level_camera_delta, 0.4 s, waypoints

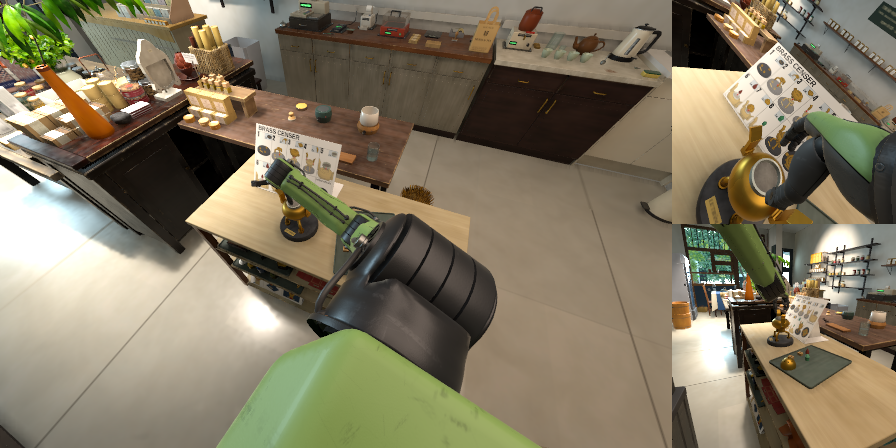R -164 610 586, 3 100 3, -2 -3 100, 67, tips 15 6 124, 24 88 125, 7 88 125, -10 40 66. Base. Head -58 54. Camera 819, 0 81 59, 100 0 0

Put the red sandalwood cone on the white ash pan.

R551485540510514500466t500517500i500483500m500483500r500500500 B500500500 E501500
